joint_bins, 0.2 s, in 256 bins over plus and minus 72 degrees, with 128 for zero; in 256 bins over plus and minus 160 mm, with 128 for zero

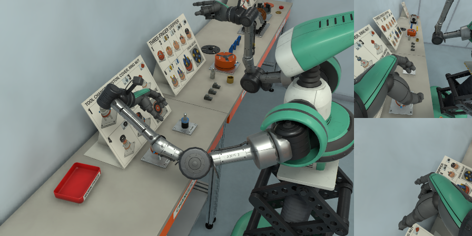R joints 62 17 -7 128 2 -96 105, 550 -222 469, 89 46 -8, 46 -89 -3, 72, tips 15 -12 123, 15 106 124, 6 44 75, -10 40 66, -21 39 60. L joints 79 36 -33 62 115 -115 -16, 493 205 253, -63 -28 -73, -36 93 -6, 61, tips 15 -10 125, 24 -85 125, 6 -86 125, -10 -40 66, -21 -39 60. Torso joints 231. Base. Camera 16 1073 966, 35 -72 -60, -90 -43 0

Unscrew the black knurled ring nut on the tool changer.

127 128 128 128 128 128 128 190 128 128 128 128 128 128 128 128 128 128 128 128 128 128 128 145 127 93 118 138 127 92 175 128 128 128 128 128 128 128 128 128 128 128 128 128 128 128 129 128 128 128
